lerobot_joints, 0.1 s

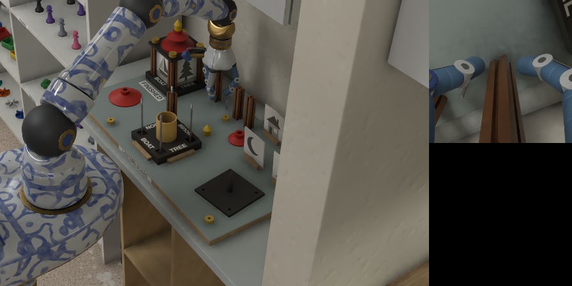R joints -18 53 -3 65 3 62 -15, 630 167 51, 0 1 -100, 87 49 0, 36, tips 0 -26 147, 23 13 147, -22 13 147. Torso joints 550. Base. Camera -397 -1144 1173, 49 62 -62, 81 -58 5
{"j1.pos": -17.7, "j2.pos": 53.2, "j3.pos": -2.9, "j4.pos": 65.0, "j5.pos": 3.0, "j6.pos": 61.9, "j7.pos": -14.8, "grip.pos": 25, "thumb_x.pos": 0.0, "thumb_y.pos": -25.7, "thumb_z.pos": 146.5, "index_x.pos": 22.7, "index_y.pos": 13.1, "index_z.pos": 146.9, "middle_x.pos": -22.0, "middle_y.pos": 12.6, "middle_z.pos": 146.6, "t1.pos": 550.0, "forward.pos": 0.0, "left.pos": 0.0, "turn_left.pos": 0.0}

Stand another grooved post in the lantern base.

{"j1.pos": -17.8, "j2.pos": 53.1, "j3.pos": -2.9, "j4.pos": 65.1, "j5.pos": 3.0, "j6.pos": 61.9, "j7.pos": -14.8, "grip.pos": 21, "thumb_x.pos": 0.0, "thumb_y.pos": -21.7, "thumb_z.pos": 146.5, "index_x.pos": 18.7, "index_y.pos": 10.6, "index_z.pos": 146.9, "middle_x.pos": -19.0, "middle_y.pos": 11.1, "middle_z.pos": 146.6, "t1.pos": 550.0, "forward.pos": 0.0, "left.pos": 0.0, "turn_left.pos": 0.0}
